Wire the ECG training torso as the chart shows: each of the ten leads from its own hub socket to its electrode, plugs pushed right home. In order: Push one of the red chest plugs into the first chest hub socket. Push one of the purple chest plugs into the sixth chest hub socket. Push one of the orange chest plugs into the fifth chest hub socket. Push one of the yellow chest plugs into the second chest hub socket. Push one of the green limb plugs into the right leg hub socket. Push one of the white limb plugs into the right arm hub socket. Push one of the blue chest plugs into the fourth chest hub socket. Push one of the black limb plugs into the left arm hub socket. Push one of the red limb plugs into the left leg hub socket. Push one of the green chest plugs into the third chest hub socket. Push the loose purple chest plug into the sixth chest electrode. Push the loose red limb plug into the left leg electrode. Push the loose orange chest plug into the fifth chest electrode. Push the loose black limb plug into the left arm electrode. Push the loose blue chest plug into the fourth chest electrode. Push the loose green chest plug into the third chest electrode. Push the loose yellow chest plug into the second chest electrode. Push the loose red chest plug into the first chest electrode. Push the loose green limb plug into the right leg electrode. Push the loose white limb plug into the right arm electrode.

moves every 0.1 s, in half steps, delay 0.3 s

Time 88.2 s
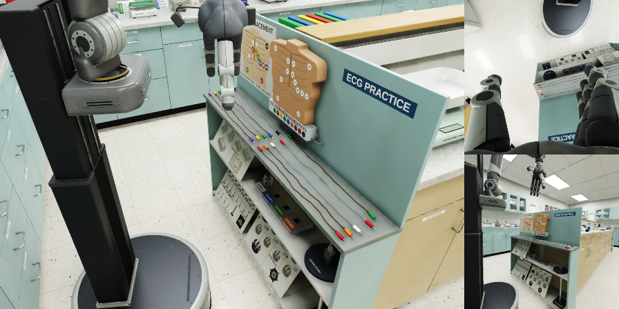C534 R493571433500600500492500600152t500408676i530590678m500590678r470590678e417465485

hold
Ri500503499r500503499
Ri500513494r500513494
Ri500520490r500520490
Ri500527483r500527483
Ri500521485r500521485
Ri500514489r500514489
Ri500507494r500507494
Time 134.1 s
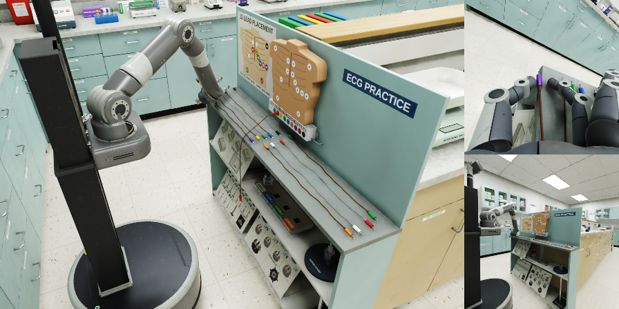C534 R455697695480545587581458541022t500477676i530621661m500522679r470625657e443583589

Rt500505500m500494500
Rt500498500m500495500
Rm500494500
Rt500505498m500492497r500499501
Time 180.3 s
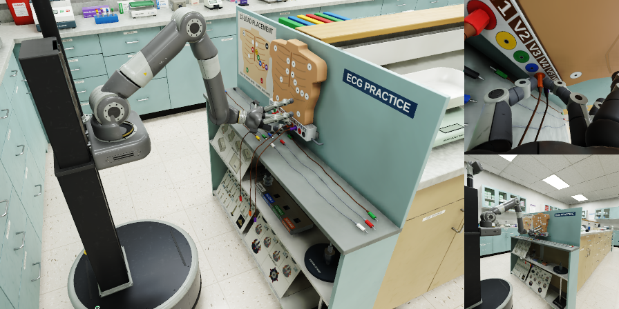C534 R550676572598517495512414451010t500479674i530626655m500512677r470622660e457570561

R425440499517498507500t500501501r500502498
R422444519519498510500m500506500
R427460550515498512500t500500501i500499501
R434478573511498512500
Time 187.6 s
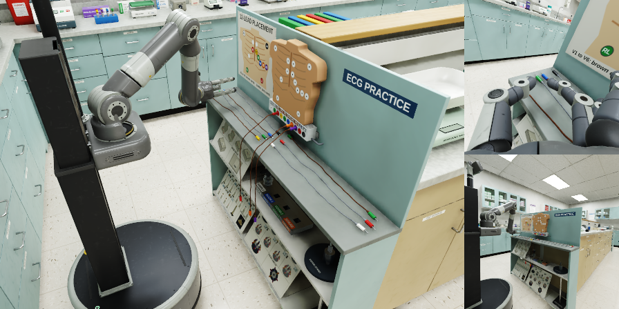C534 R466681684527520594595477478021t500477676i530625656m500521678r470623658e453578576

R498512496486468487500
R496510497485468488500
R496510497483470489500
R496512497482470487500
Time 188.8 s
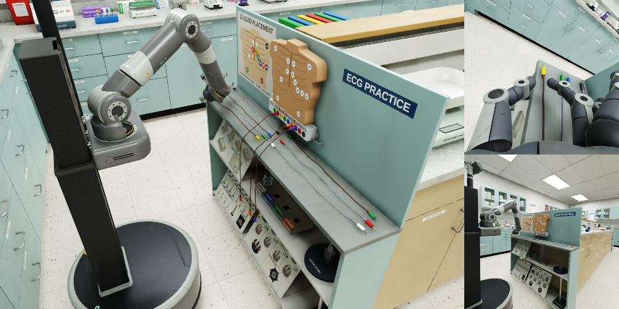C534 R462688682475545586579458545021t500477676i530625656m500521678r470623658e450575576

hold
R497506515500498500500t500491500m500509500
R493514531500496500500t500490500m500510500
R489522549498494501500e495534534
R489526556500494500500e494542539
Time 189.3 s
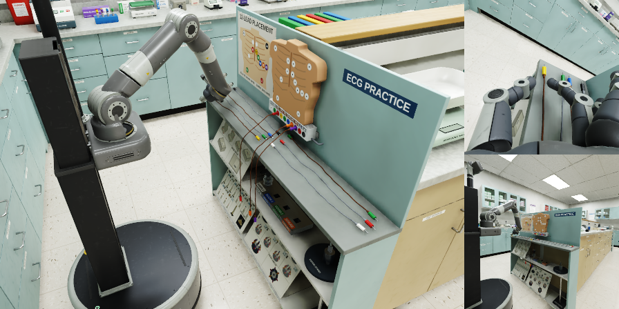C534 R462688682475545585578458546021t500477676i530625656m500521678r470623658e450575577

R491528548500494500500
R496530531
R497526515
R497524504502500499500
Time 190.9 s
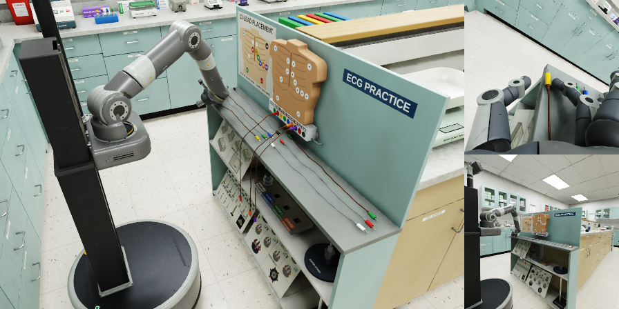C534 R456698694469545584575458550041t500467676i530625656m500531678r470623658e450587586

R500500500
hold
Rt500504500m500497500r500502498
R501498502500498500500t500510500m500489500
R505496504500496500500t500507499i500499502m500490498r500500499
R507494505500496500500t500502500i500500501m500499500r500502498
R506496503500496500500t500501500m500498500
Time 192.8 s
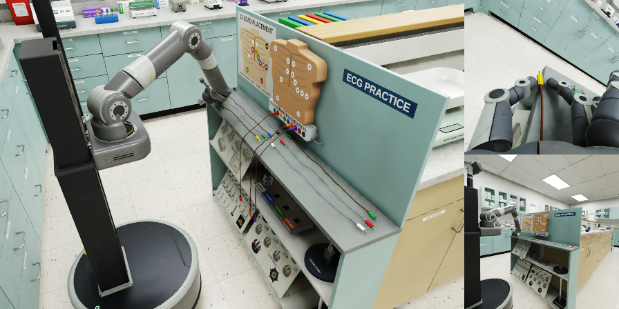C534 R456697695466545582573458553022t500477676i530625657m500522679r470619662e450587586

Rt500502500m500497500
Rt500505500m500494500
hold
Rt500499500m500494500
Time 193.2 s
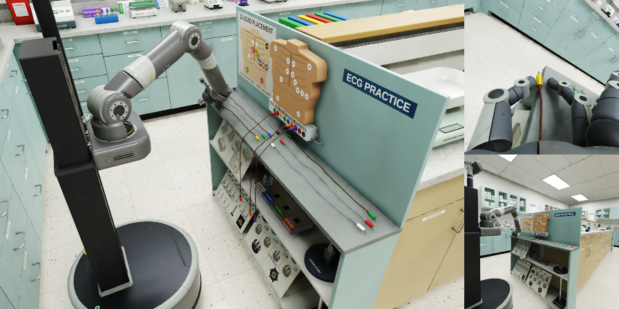C534 R456697695466545582573458553020t500477676i530625657m500521678r470623659e450587586

Rt500498500m500494500
Rm500494500
Rm500494499
Rt500509497i500499501m500487494r500502498
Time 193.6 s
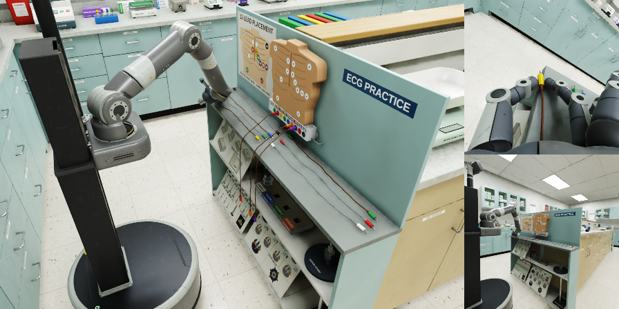C534 R456697695466545582573458553011t500479676i530625657m500514679r470621660e450587586

Rt500520492i500495504m500473485r500499501
Rt500529486i500492507m500461474r500495504
Rt500525489i500492506m500466479r500492506
Rt500518492i500492506m500473485r500491507
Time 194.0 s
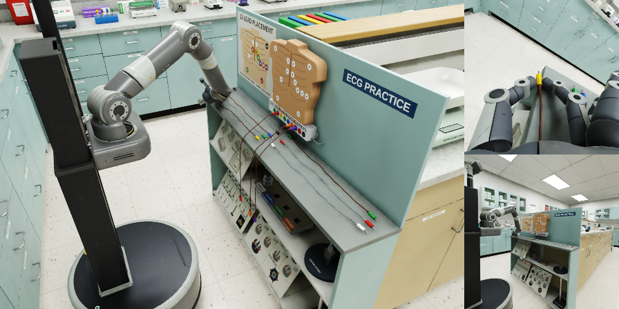C534 R456697695466545582573458553007t500479676i530624657m500510678r470620661e450587586

Rt500512495i500492506m500481490r500492506
Rt500511496i500492505m500482491r500492505
Ri500492505r500496502
Ri500492505m500481491
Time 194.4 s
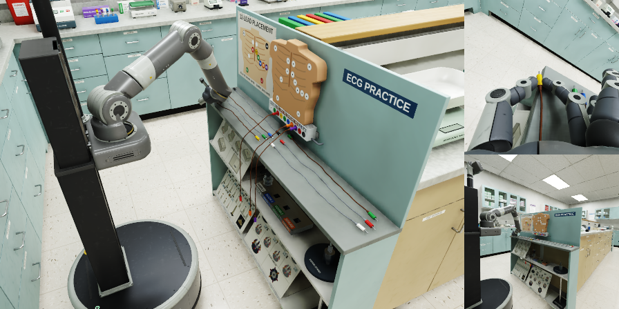C534 R456697695466545582573458553006t500481675i530613666m500510678r470611668e450587586

Ri500492505r500496502
Ri500493504r500494503
Rt500512495i500496502r500493504
hold
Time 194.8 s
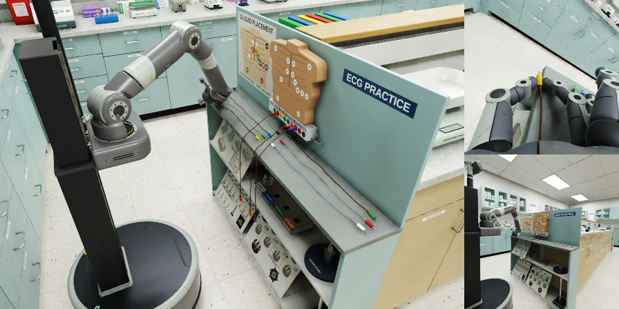C534 R456697695466545582573458553006t500480675i530603673m500510678r470606671e450587586

Ri500499500r500496502
hold
Ri500498501
Rt500510496i500498501m500484492r500499500
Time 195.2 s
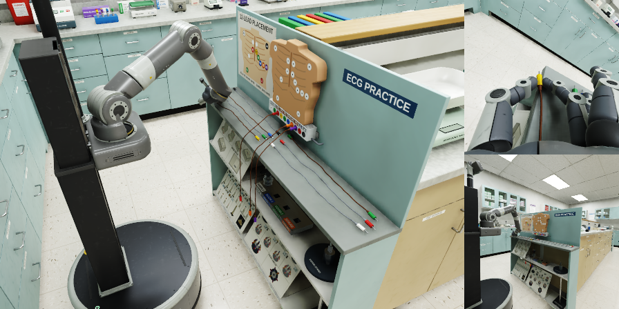C534 R456697695466545582573458553006t500481675i530598675m500510678r470598675e450587586

Rt500504498i500499500m500493497
Rt500499500i500501499m500501500r500501500
Rt500498500i500502499m500502500
Rt500497500m500503500
Rt500497500m500503500
hold
Ri500506497m500505500r500506496
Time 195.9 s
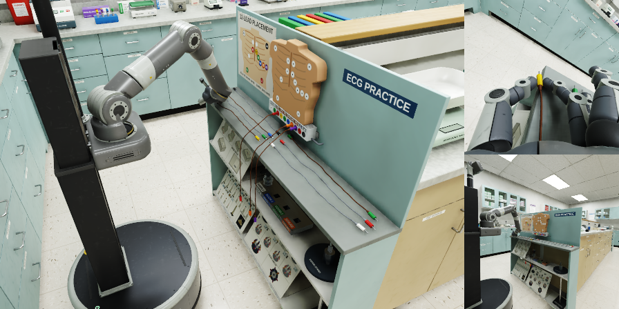C534 R456697695466545582573458553011t500478675i530598675m500512678r470598675e450587586

Rt500501500i500515491m500505500r500514492
Rt500503500i500516490r500516490
R499498498i500513491r500513491
hold
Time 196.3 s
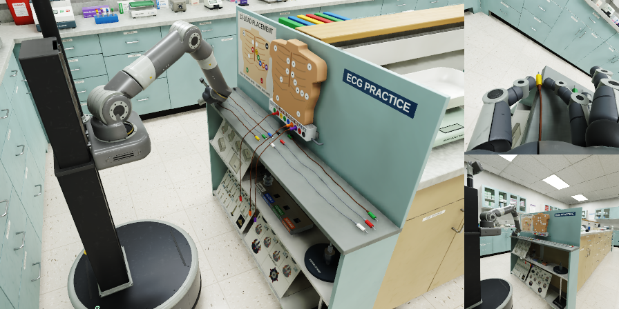C534 R456697695466545582573458553018t500476675i530605671m500517678r470604672e450587586

R499500498i500503498r500504497
hold
hold
Rt500502501i500507494m500497500r500507494
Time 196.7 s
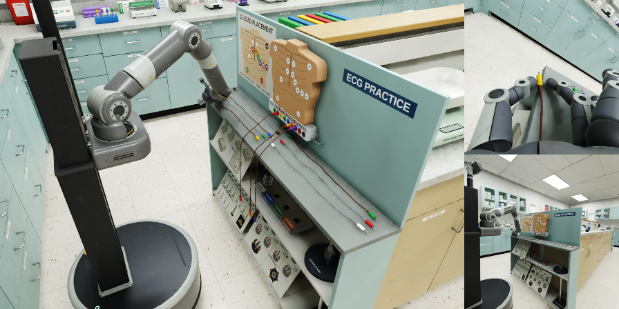C534 R456697694466545582573458553017t500479675i530617663m500519678r470616664e450587586

Rt500504501m500495500
Rt500505500m500495500r500506495
Rt500500499m500495500
Rt500498500m500494500
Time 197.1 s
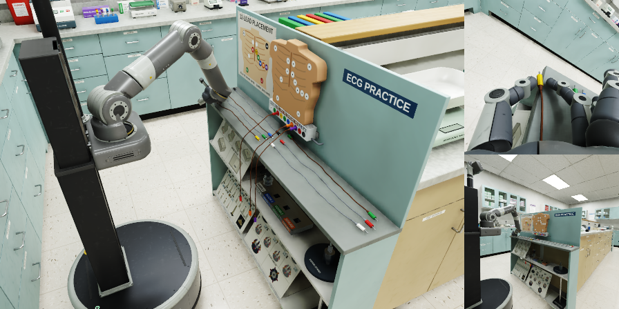C534 R456697694466545582573458553015t500479676i530621660m500518678r470621660e450587586

Rt500509497i500498502m500488495r500498501
Rt500518493i500493506m500479489r500494505
Rt500520492m500478488r500493506
Rt500519492i500492506m500477488r500492506
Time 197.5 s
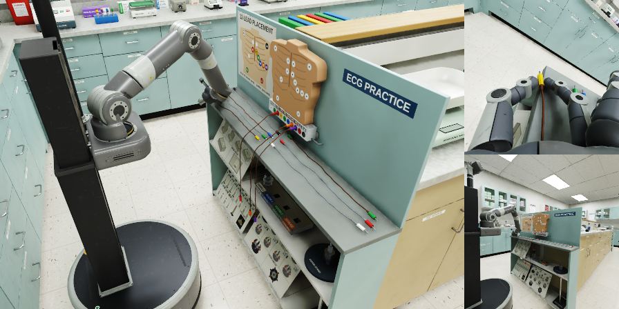C534 R456697694466545582573458553009t500480676i530625657m500513679r470625657e450587586

Ri500492506m500475487r500492506
Rt500518492i500492506m500474487r500492506
Rt500519492i500492505m500473486r500492505
Ri500492505r500492505
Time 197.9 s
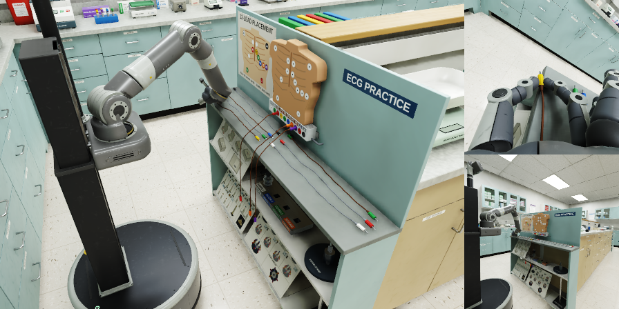C534 R456697694466545582573458553006t500484675i530616664m500512678r470616664e450587586

Rt500520491i500492505m500472485r500492505
Ri500492505m500471484r500492505
Rt500521491m500470484r500492504
Rt500521490m500469483r500495502
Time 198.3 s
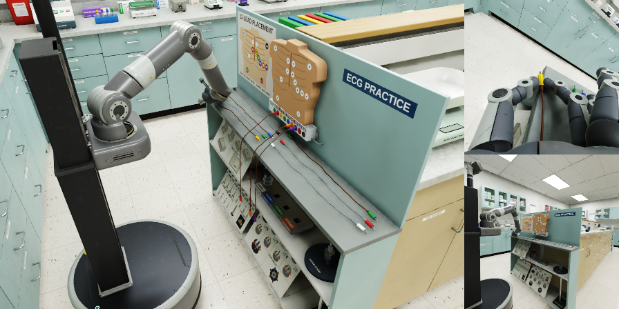C534 R456697694466545582573458553005t500484675i530606671m500512678r470606670e450587586

Rt500522490r500497501
Rm500468482r500497501
R502498499t500523489m500467481
R504484495502504499500m500466480
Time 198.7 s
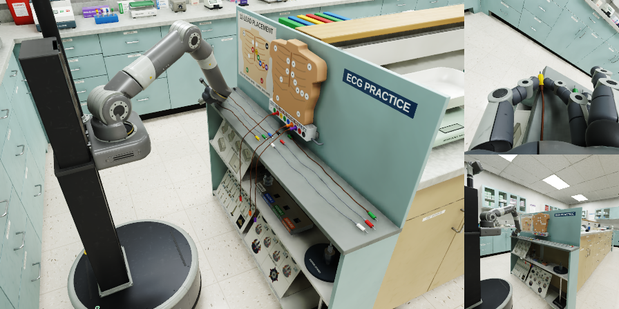C534 R456697694466545582573458553005t500484675i530599675m500512678r470597675e450587586

R509462491504510500500t500524489m500465480
R513434486507516501500t500524488m500465479
R518414482508522503500t500525488m500464479e482430462
R521402480510526502500m500463478e475422457
R521396480513526502500t500527486m500461476e471424454
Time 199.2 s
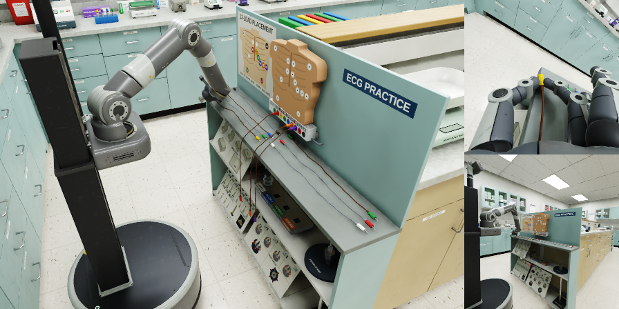C534 R458689693472543586577456546005t500484675i530599675m500512678r470595676e449580582

R523396479513526502500m500460475
R525396478513528502500
R523396479513528502500
R522396482512526501500
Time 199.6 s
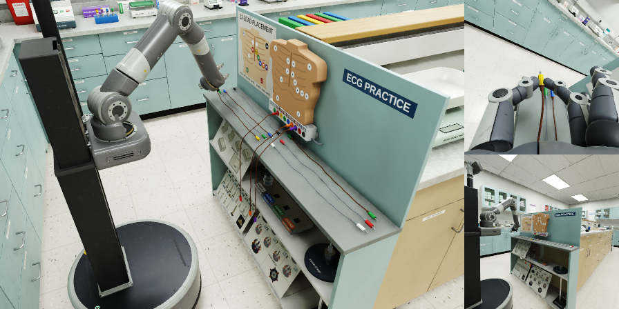C534 R464666688490535593585455526005t500484675i530599675m500512678r470595676e443563571

R524396481512528501500e441442461
R522396482513528502500e436446464
R522396482513528502500
R524396481512528501500
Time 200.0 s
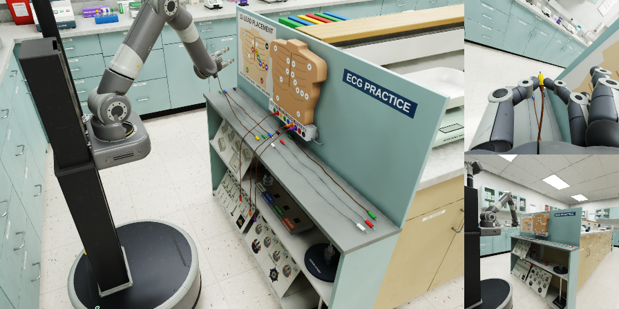C534 R469643683510526596589455503005t500484675i530599675m500512678r470595676e432549561

R524396481512528501500
R522396482513528502500
R521396484513528502500
R521396484512526501500
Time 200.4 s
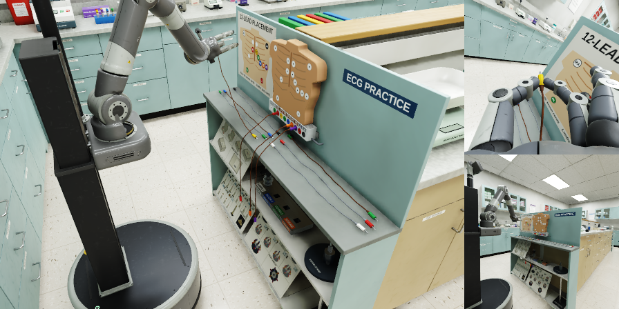C534 R475620679530518594588457480005t500484675i530599675m500512678r470595676e418539552

R516406487509524500500
R510418493507520501500
R504428498507516501500
R502432499507516501500
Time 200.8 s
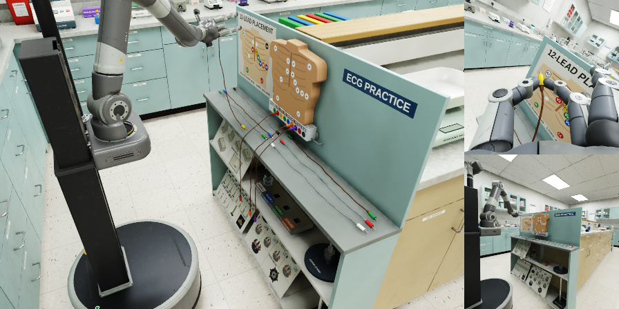C534 R480597675548511587583461460005t500484675i530599675m500512678r470595676e407534544

R502434499507516501500
R498434501504516500500
R496434497504516500500
R493434490505516497500
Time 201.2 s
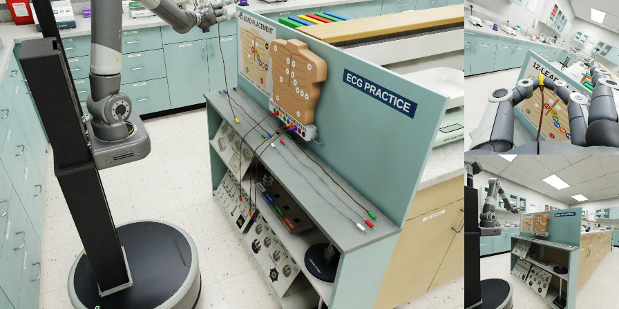C534 R480582675558507581578464448005t500484675i530599675m500512678r470595676e401532540

R483442473503518494500
R472452451501520488500
R460468428498520483500
R452484412496520480500
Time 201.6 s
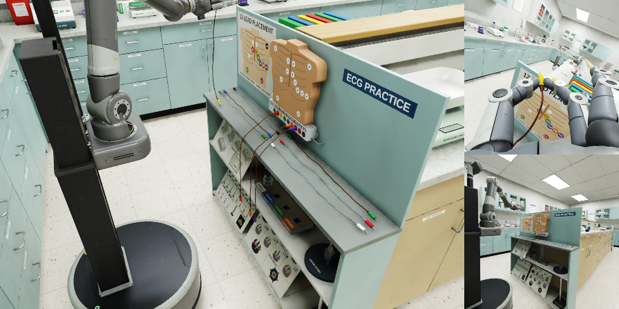C534 R479568672568503574570464438005t500484675i530599675m500512678r470595676e396530535

R452498405493522479500
R456510403492524480500
R474538412491526487500
R497564425491530496500
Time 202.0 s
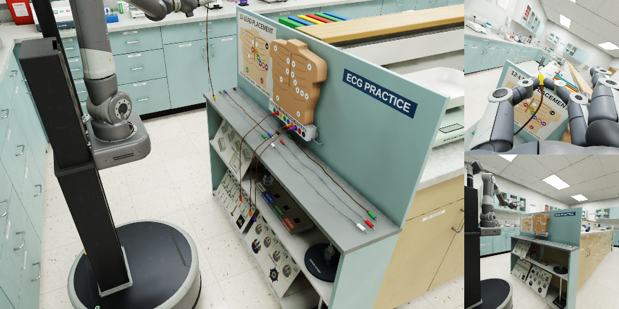C534 R469563653578495563554453430005t500484675i530599675m500512678r470595676e387529523

R515584438491530505500
R522592448493530508500
R526594450493530508500
R525596453491530509500
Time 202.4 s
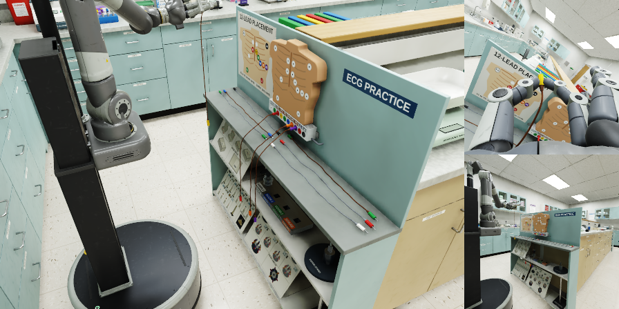C534 R467576635588496546537446424005t500484675i530599675m500512678r470595676e385529520

R527596452492530511500
R526596450492530511500
R527594452492530511500
R527594452491530509500
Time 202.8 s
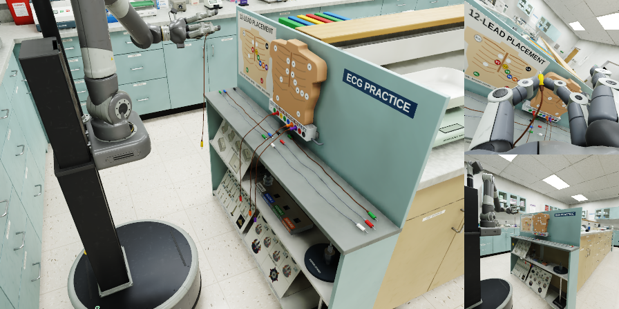C534 R473596624596504526524444421005t500484675i530599675m500512678r470595676e391530532

R529596451491530509500
R529596451492530511500
R527594452492530511500e536530576
R527592452494530510500
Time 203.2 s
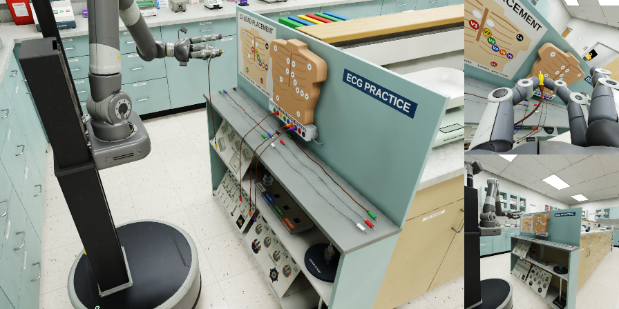C534 R479617612599512504510440421005t500484675i530599675m500512678r470595676e400533547

R527592452493528508500
R529594451491526509500
R531592452489520510500
R537588449487514509500
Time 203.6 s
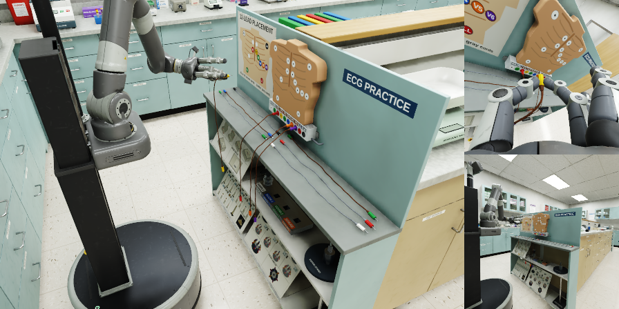C534 R485638601596519481497436423005t500484675i530599675m500512678r470595676e409541564

R545584449483500507500
R554578452478484505500e561546529
R560570455477476503500e567546519
R566564463477472503500e566546510
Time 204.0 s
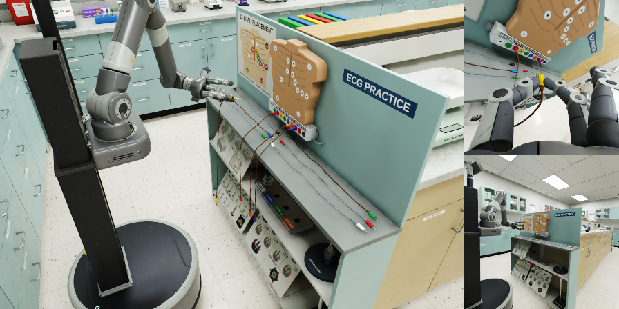C534 R495660589593521471495426433005t500484675i530599675m500512678r470595676e419552576

R570550479481474503500
R574536495486480503500
R577524509489486501500
R578516520494490501500
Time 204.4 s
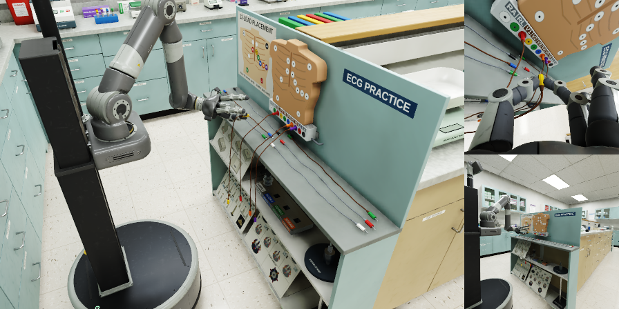C534 R508672583597518483506417445005t500484675i530599675m500512678r470595676e433562579

R573508527
R568504530500496500500e531514486
R557502527
R545500521
